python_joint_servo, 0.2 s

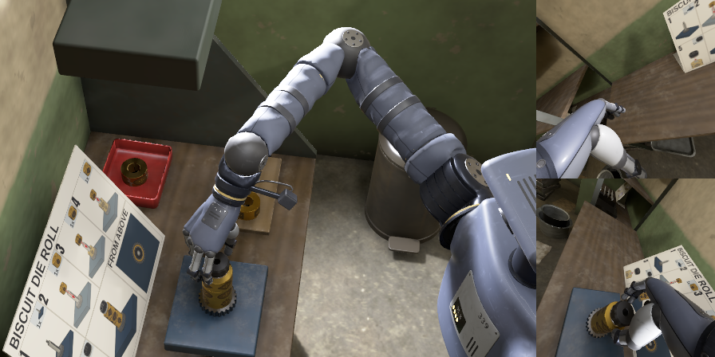R joints 125 67 -117 115 101 -53 4, 498 -242 171, 0 -1 -100, 76 65 0, 54, tips 15 12 124, 24 81 126, 6 81 126, -10 40 65, -22 39 60. L joints 98 60 -63 118 78 -97 54, 488 250 272, 0 0 -100, -100 0 0, 96, tips 15 12 123, 21 -106 124, 4 -106 125, -13 -107 122, -28 -104 102. Torso joints 527. Base. Camera 654 611 1520, -17 -59 -79, -97 24 3
right.servo_j([2.181, 1.175, -2.044, 2.003, 1.763, -0.926, 0.078])
right.gripper.move(0.054)
right.move_thumb(0.015, 0.012, 0.124)
right.move_index(0.024, 0.081, 0.126)
right.move_middle(0.006, 0.081, 0.126)
right.move_ring(-0.010, 0.040, 0.065)
right.move_little(-0.022, 0.039, 0.060)
left.servo_j([1.705, 1.051, -1.107, 2.062, 1.358, -1.695, 0.940])
left.gripper.move(0.096)
left.move_thumb(0.015, 0.012, 0.123)
left.move_index(0.021, -0.106, 0.124)
left.move_middle(0.004, -0.106, 0.125)
left.move_ring(-0.013, -0.107, 0.122)
left.move_little(-0.028, -0.104, 0.102)
torso.move(0.527)
base.move(0.000, 0.000, 0.000)

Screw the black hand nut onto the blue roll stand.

right.servo_j([2.065, 1.146, -1.942, 1.852, 2.072, -1.016, -0.503])
right.move_middle(0.006, 0.082, 0.125)
right.move_ring(-0.010, 0.040, 0.066)
right.move_little(-0.021, 0.039, 0.059)
